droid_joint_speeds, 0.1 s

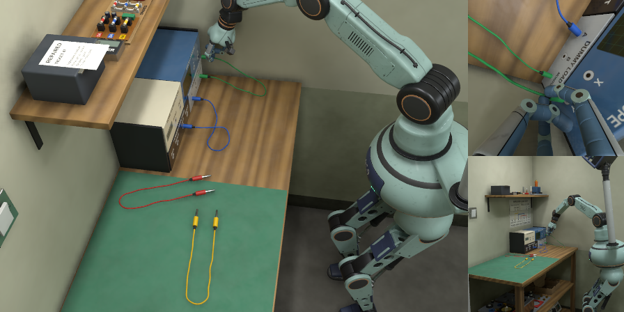R joints 48 54 62 24 43 -47, 505 -507 121, 34 -9 -93, 90 -25 36, 14, tips 0 28 103, 9 0 142, -8 1 142. Torso joints 278. Base. Camera 537 906 1211, -4 -66 -75, -100 9 -2

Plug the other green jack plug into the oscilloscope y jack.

[-0.02, 0.06, -0.12, -0.04, 0.05, 0.07, 0.87, 0.000, 0.000, 0.000, 0.000, 0.000, 0.000, 0.000, 0.000, 0.000, 0.000, 0.000, 0.000, 0.00]
